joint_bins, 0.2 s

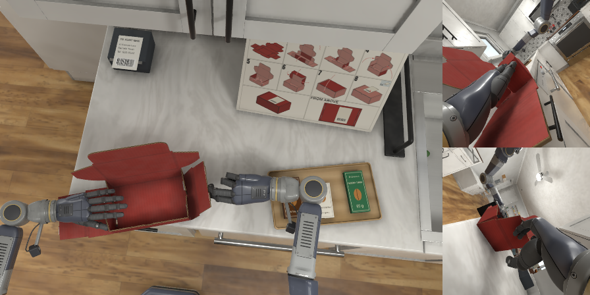R joints 39 65 -55 43 129 -97 -119, 577 -180 1010, 29 70 -65, -41 70 58, 51, tips 15 14 124, 23 80 125, 6 80 125, -10 40 66, -21 39 60. L joints 63 40 -70 75 115 -76 -91, 485 139 909, 20 -64 -74, -8 74 -66, 29, tips 56 -104 74, 26 -143 97, 4 -153 102, -18 -145 97, -39 -123 85. Torso joints 581. Base. Camera 381 -195 1990, 30 3 -95, 11 -99 1

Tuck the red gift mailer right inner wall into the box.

126 128 129 141 126 133 137 137 128 128 128 128 128 128 128 128 128 128 128 128 128 128 128 128 128 128 129 127 128 129 72 128 128 128 129 128 128 128 128 128 128 128 128 128 129 128 128 128 128 128
